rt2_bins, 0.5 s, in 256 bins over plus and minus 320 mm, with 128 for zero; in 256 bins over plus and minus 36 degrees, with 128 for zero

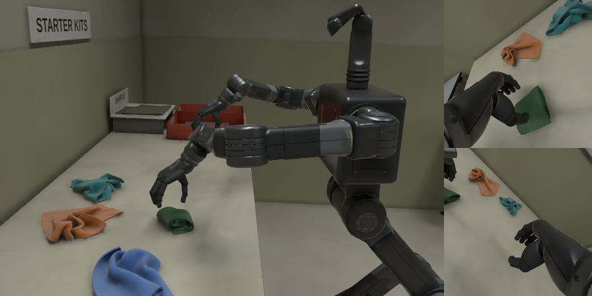R 455 -311 202, 9 1 -100, 99 15 9, 40, tips 15 19 124, 21 74 125, 4 74 125, -13 75 122, -28 77 109. L 547 32 84, -2 -1 -100, -97 -26 2, 60, tips 15 -9 124, 21 -84 125, 4 -84 126, -12 -85 121, -28 -87 109. Base. Camera 408 1170 602, -1 -96 -29, -100 0 4

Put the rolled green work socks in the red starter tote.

0 128 128 128 128 128 128 149 128 128 128 128 128 128 128 128 128 128 128 128 128 128 128 127 128 128 129 126 128 113 128 126 128 128 130 128 128 130 128 128 130 128 128 130 128 128 128 128
